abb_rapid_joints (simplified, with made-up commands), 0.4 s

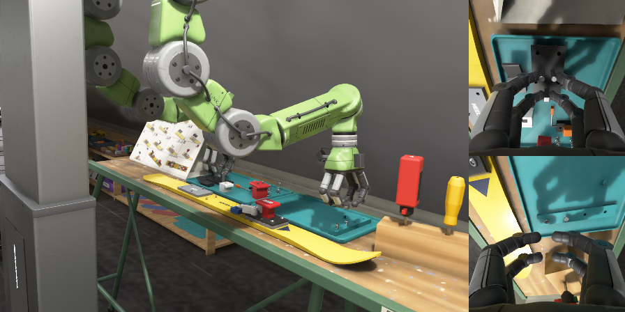R joints 13 -4 37 74 121 136 121, 479 -323 934, -3 -13 -99, 99 -13 -1, 14, tips 18 -15 130, 18 15 130, -18 14 130, -18 -15 130. L joints 3 1 42 55 139 120 -45, 531 223 898, 0 0 -100, 100 -1 0, 21, tips 18 19 146, 18 -17 146, -18 -10 146, -18 11 146. Torso joints 830. Base. Camera -359 -856 1249, 65 73 -20, 75 -66 4
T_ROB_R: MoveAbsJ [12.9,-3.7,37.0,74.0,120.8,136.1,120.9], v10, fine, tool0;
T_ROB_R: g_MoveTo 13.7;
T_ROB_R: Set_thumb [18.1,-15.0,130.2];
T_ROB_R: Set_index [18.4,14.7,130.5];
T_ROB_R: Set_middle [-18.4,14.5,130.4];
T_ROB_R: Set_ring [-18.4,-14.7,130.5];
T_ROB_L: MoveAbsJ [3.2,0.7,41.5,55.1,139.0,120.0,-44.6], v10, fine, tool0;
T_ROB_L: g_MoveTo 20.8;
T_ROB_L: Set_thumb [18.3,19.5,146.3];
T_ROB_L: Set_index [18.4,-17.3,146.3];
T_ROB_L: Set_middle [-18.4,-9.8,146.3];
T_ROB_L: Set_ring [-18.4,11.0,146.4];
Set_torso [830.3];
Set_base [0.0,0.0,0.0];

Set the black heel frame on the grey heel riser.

T_ROB_R: g_MoveTo 14.1;
T_ROB_R: Set_thumb [18.1,-14.9,130.2];
T_ROB_R: Set_index [18.4,15.1,131.0];
T_ROB_R: Set_middle [-18.4,14.8,130.9];
T_ROB_R: Set_ring [-18.4,-14.9,131.0];
T_ROB_L: MoveAbsJ [3.2,-0.6,45.3,55.7,136.1,124.9,-47.5], v60, fine, tool0;
T_ROB_L: g_MoveTo 5.6;
T_ROB_L: Set_thumb [18.4,10.4,143.2];
T_ROB_L: Set_index [18.4,-3.2,141.2];
T_ROB_L: Set_middle [-18.4,4.3,140.2];
T_ROB_L: Set_ring [-18.4,-3.0,140.4];
Set_base [-0.2,0.0,0.0];
